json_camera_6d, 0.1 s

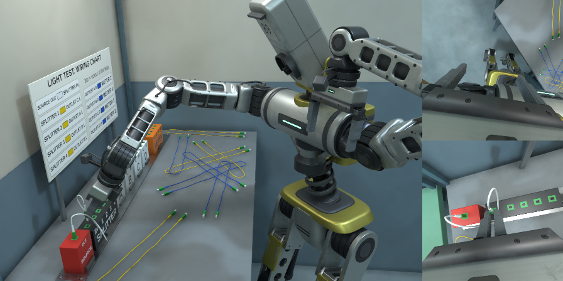R -339 201 1091, -51 77 38, 12 -37 92, 8. L 268 -10 874, -7 92 39, -50 -37 78, 110. Base. Camera 726, -3 -92 -39
{"right": {"position": [-0.339, 0.201, 1.091], "rotation": [-0.851, -0.517, -0.093, 0.122, -0.367, 0.922], "gripper": 0.008}, "left": {"position": [0.268, -0.010, 0.874], "rotation": [-0.862, 0.143, -0.487, -0.503, -0.370, 0.781], "gripper": 0.110}, "base": [0.000, 0.000, 0.000]}

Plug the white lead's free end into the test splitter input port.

{"right": {"position": [-0.345, 0.209, 1.094], "rotation": [-0.831, -0.543, -0.118, 0.122, -0.386, 0.914], "gripper": 0.000}, "left": {"position": [0.268, -0.011, 0.874], "rotation": [-0.862, 0.143, -0.487, -0.503, -0.370, 0.781], "gripper": 0.110}, "base": [0.000, 0.000, 0.000]}
